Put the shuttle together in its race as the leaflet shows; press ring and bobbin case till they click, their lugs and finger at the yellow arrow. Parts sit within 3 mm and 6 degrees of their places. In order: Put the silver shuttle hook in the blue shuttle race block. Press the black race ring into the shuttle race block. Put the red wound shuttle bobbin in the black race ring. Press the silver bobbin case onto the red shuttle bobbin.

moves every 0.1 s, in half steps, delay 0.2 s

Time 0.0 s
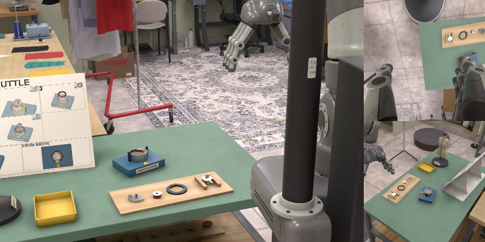C521 R552592595500600500401500483152t500408676i530590678m500590678r470590678e577500502

hold
Ri500503499r500503499
Ri500513494r500513494
Ri500520490r500520490
Ri500528483r500528483
Ri500522485r500522485
Ri500512490r500512490
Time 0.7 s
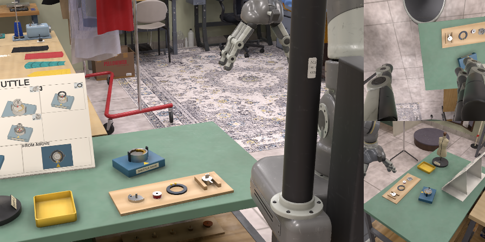C521 R552592595500600500401500483152t500408676i530605671m500590678r470605671e577500502

Ri500506494r500506494
Ri500504496r500504496
Rt500501500i500505495m500499500r500505495
R489508494500494500500t500509500m500491500
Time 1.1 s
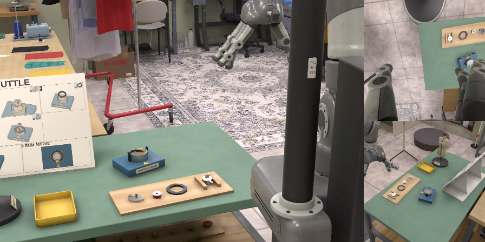C521 R552592595500600500401500483152t500407676i530619662m500590678r470619662e577500502

R472522483500484500500t500512500m500488500
R448540470500470500500t500511500m500489500
R425556459500456500500t500509499m500490499
R414566453500448500500t500508499m500489499
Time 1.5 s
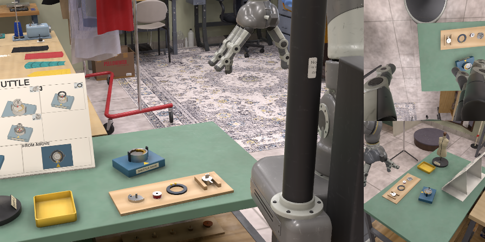C521 R548595593500600500403500474140t500417677i530619662m500580679r470619662e576500502

R412568452499448499500t500507500m500489500
R412568452499448501500t500506500m500488500
R412566452499448501500t500507500m500488500
R412566452499450501500t500508500m500488500
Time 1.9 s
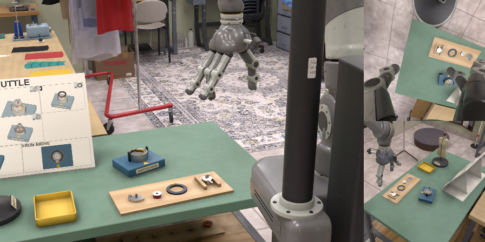C521 R529610583501600499421500439118t500426676i530619662m500567678r470619662e573501504

R412566452499450501500t500508500m500488500
R412566452500448503500t500509499m500488498
R412566452500448503500t500509500m500488494
R412568452499448501500t500510500m500488488
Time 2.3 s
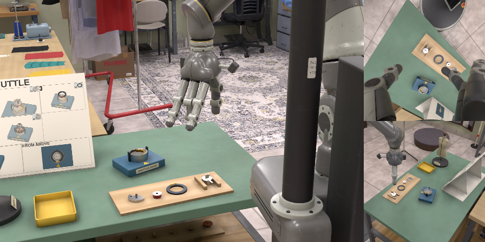C521 R509625572502600498451499413095t500434676i530619662m500552678r470619662e567504511

R411568453499448501500t500510500m500487484
R411566453500450503500t500510500m500489488
R412566452499450504500t500509499m500490494
R414566450499450504500t500511491m500491498
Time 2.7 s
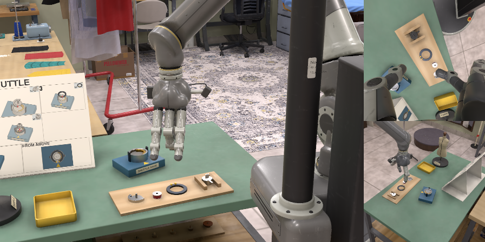C521 R489641562502600498490498401068t500444676i530619662m500535664r470619662e556511521

R415566455500450503500t500512487m500494499
R431560465500458503500t500512484m500495500
R456556476500474503500t500512488m500495500
R480544489500488503500t500509493
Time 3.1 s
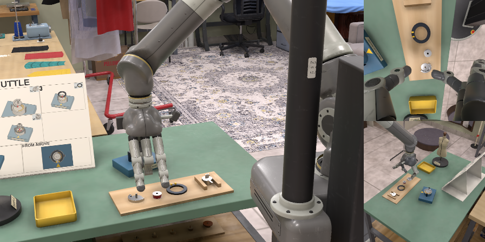C521 R470655551502600497528497404044t500458667i530619662m500526660r470619662e542521530

R494526497t500507498m500497500
R500510500t500505500m500495500
Rt500505501
R501500501500500500500t500506501
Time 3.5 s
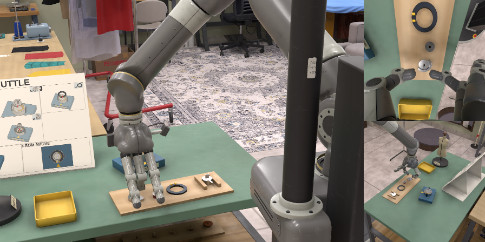C521 R465664549501600497536497407029t500469657i530619662m500521660r470619662e536528533

hold
Rt500505500
Rt500504500
Rt500504500
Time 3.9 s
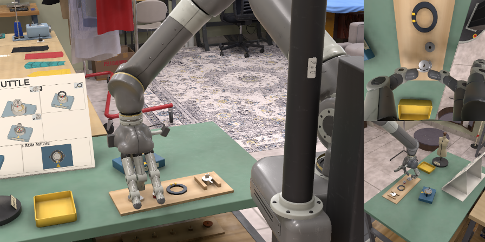C521 R465664549501600497536497407019t500475658i530619662m500517660r470619662e536529533

Rt500501499i500505495m500498499r500505495
Rt500503498i500503498m500494497r500503498
Rt500501499i500505495m500498499r500505495
Rt500502500i500505496m500502501r500505496
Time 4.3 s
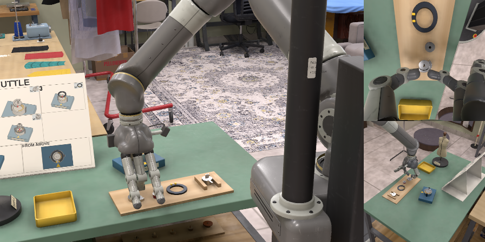C521 R465664549501600497536497407015t500478658i530619662m500517660r470619662e536529533

Ri500504496r500504496
Ri500502498r500502498
R501510499
R501524496500502500500
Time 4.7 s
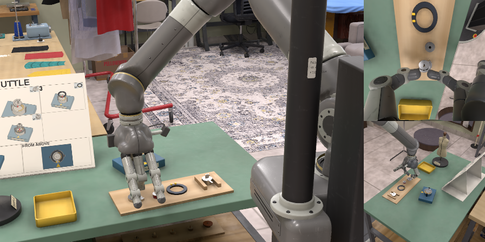C521 R465664549501600497536497407013t500480658i530624657m500517660r470624657e536529533

R501530496
R500528497
R501522499
R501514499
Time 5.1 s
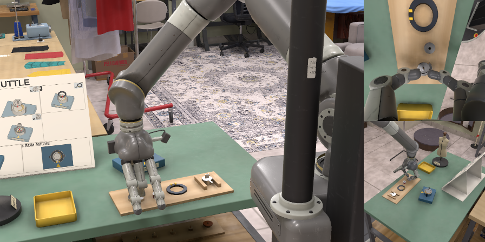C521 R465669548501600497536497407014t500480658i530624657m500517660r470625657e534531534

R500508500
hold
hold
Rt500505500m500496500
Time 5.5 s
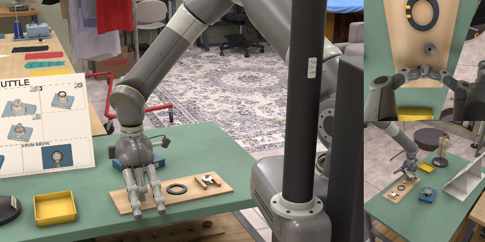C521 R465672548501600497535497407013t500480658i530624657m500517659r470625657e532532535

hold
Rm500496501
Rt500499500m500496501
Rm500496501
Rm500496501
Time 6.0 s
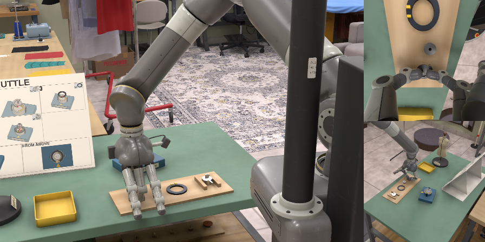C521 R465672548501600497535497407006t500484658i530624657m500514659r470625657e532533535

Rm500496501
Rt500505498i500498502m500494497r500498502
Rt500512494i500495505m500485490r500495505
Rt500518489i500493506m500477481r500493506
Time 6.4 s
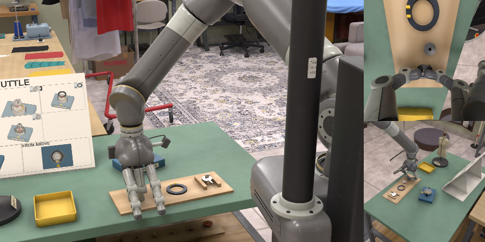C521 R465672548501600497535497407003t500482658i530624657m500508660r470624657e532532535

R500498500t500517489i500492506m500476481r500492506
R501488499t500518489i500492506m500474481r500492506
R501478499i500492506r500492506
R501466501i500492505r500492505
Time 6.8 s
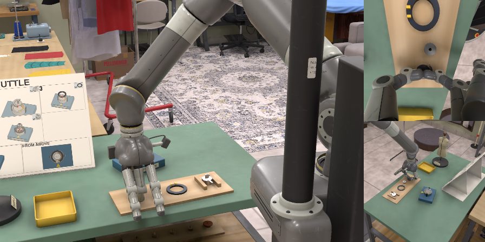C521 R465672548501600497536497407000t500485657i530616664m500507658r470616664e532533535

R501462501i500492505r500492505
R500472500i500492505r500492505
R499484499i500492505r500492505
Ri500492505r500492505
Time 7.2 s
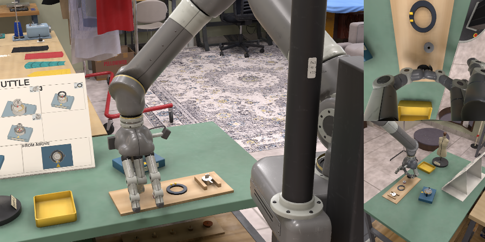C521 R466665548501600497535497407000t500486657i530607670m500508659r470607670e535529534

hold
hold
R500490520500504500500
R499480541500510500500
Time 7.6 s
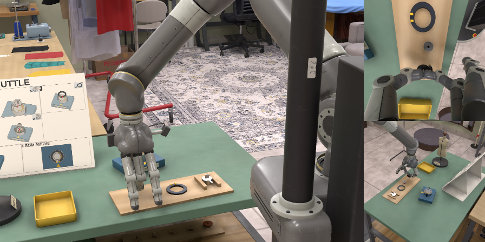C521 R465663548501600497536497407000t500486657i530599675m500508659r470599675e536528533

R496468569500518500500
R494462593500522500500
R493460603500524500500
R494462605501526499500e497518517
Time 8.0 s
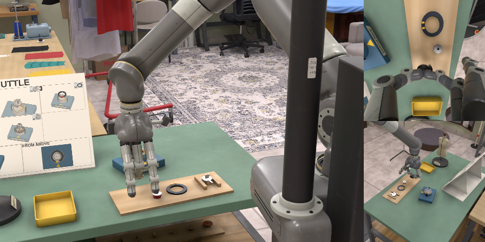C521 R465658560501600497526497403000t500486657i530598675m500508659r470598675e538528535

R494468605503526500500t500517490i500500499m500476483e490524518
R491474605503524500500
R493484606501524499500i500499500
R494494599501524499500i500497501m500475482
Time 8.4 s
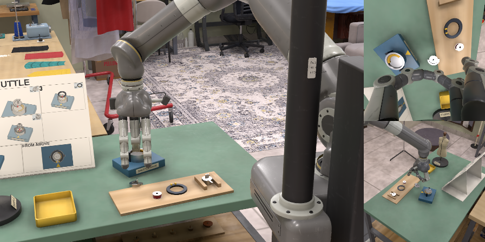C521 R463650583501600497507497400000t500488656i530598675m500505657r470598675e538533540

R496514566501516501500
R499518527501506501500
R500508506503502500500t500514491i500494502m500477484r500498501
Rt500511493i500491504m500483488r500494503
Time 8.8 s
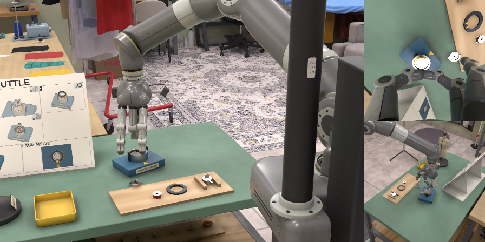C521 R463651601501600497492497400000t500489656i530595676m500505658r470598675e534543546

R500500497t500507495i500491503m500488492r500492504
Rt500503497i500491503m500494496r500492503
Rt500499499i500491503m500500499r500494502
Rt500497500i500501500m500503501r500502499
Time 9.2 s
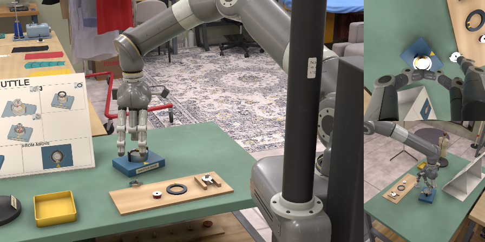C521 R463651601501600498492498400000t500488656i530586679m500505658r470592678e534544546

R501500487499504499500t500497500i500509497m500504501r500508496
R503498466494512497500t500494501i500521491m500508502r500521489
R504498436490522496500t500493501i500528486m500511502r500527483
R506502407484532493500t500493501i500525486m500510501r500524484
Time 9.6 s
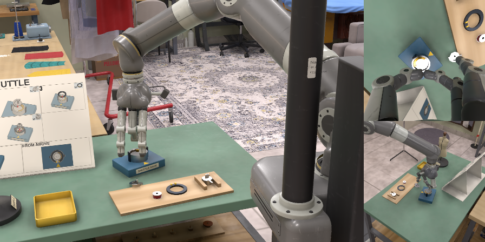C521 R463651599502600497489497401000t500485657i530588679m500509659r470594677e534544546

R504516400482536490500t500496501i500519487r500516489
R501540408482536487500t500499500i500514490m500502500r500510492
R500554435484526490500i500509493
R499556467490514496500t500501500i500506495
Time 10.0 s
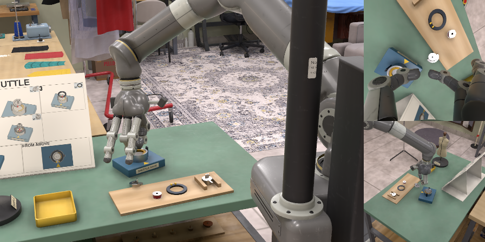C521 R463653579505599485465488407017t500478658i530616663m500519660r470621660e534539542

R500544489494506497500m500499500
R500526497
R500512500i500503497
R500502500t500501500i500503497m500499500
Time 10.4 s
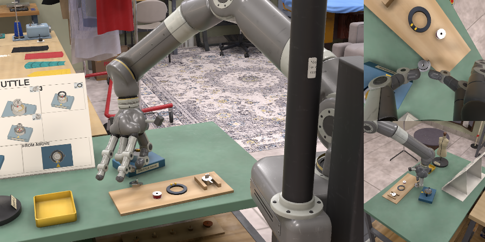C521 R463664572507597478455484412016t500479657i530620661m500519660r470625657e530544544

hold
Ri500503497
Ri500503497
R501508499499498501500i500503497
R501522496499496501500i500503497
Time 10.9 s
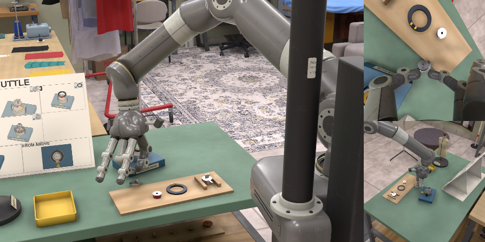C521 R463665572507597478455484412015t500480657i530618662m500518660r470625657e529545544

R503528494i500503497
R503528494i500504496
R501520496
R503514497499500501500i500506495
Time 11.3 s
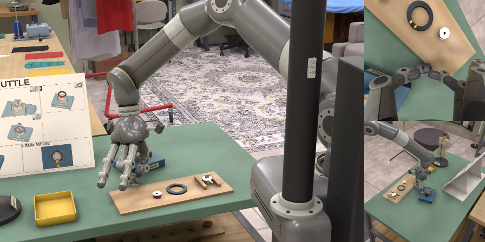C521 R463670571507597477457483412015t500480658i530616665m500518660r470625657e529547545

R501508499
hold
Ri500508493
R500502500t500505500m500496500
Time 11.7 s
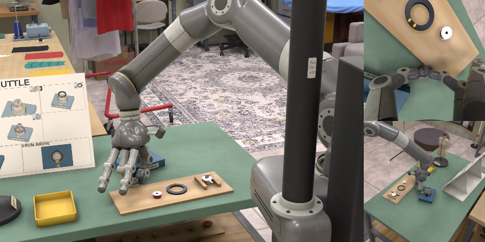C521 R463672570507597477457482412014t500480658i530617663m500517660r470625657e529549546

hold
Rm500496500
Rt500504500m500496501
Rt500498500m500496501
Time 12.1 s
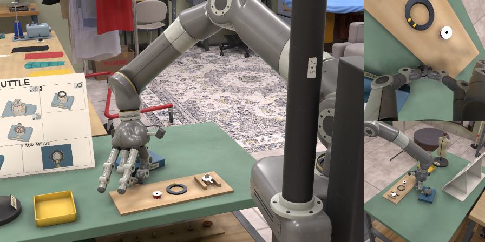C521 R463672570507597477457482412008t500483658i530622659m500514659r470625657e529549546

Rm500496501
Rm500496500
Rt500504498i500501499m500495497r500499501
Rt500512494i500498501m500485490r500494505
Rt500518490i500494505m500477483r500493506
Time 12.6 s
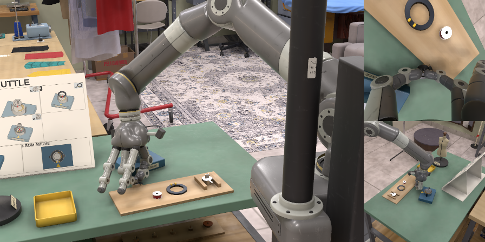C521 R463672570507597477457482412003t500482658i530623659m500509660r470625657e529549546

R500494500t500518489i500492506m500476482r500492506
R501484499i500494505m500475482r500492506
R501472499t500518489i500496503m500474481r500492506
R500462500i500498501r500492505
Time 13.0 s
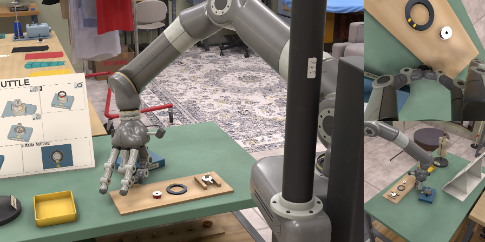C521 R463672570507597477457482412000t500486657i530612667m500508658r470617663e529548546

R499464501i500498501r500492505
R500478500i500498501m500473480r500492505
R500490500i500496503r500492505
Ri500495503r500492505
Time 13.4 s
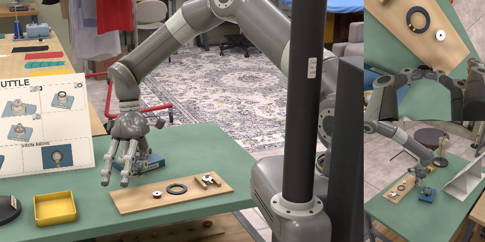C521 R464665570506597477457482412000t500486657i530609670m500508659r470607669e530544544

Ri500496502r500492504
Ri500500499
Ri500499501r500496502
R503488503503498500500i500496502r500497501
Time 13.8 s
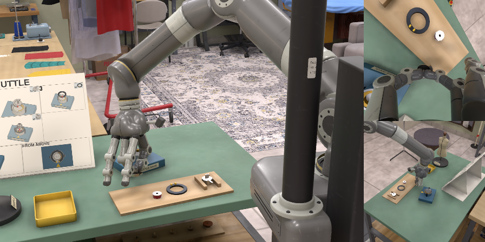C521 R464664570507597477457482412000t500486658i530603673m500508659r470598675e531544544

R508472508504498501500
R508454528507492504500i500500499
R504442555508482508500i500499500
R497442576510476510500i500497501
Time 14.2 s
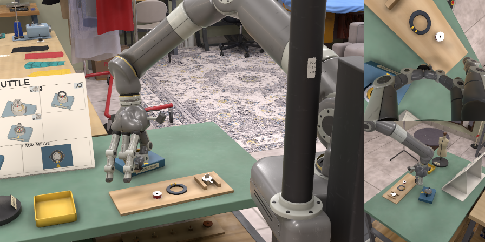C521 R465660572506598479458484411000t500486658i530600674m500508659r470594676e532541543

R494454591510472510500i500495503
R491472593508470508500i500495502
R489492591510470507500
R491514568508478506500
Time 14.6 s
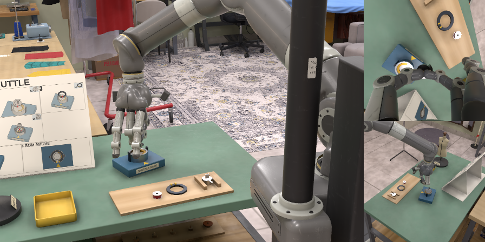C521 R464648590502599487478488403000t500486658i530598675m500508659r470594676e536540544

R496530535504490504500
R499532513503496503500
R500520503
R499508499
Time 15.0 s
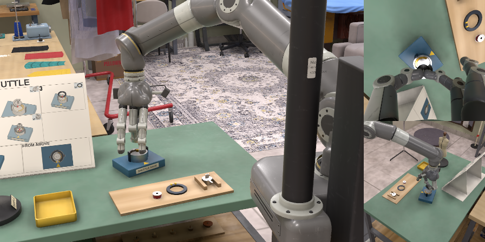C521 R462652602500600491492491401000t500486658i530595676m500508659r470594676e534548550

hold
R500500500
hold
hold
R501508499
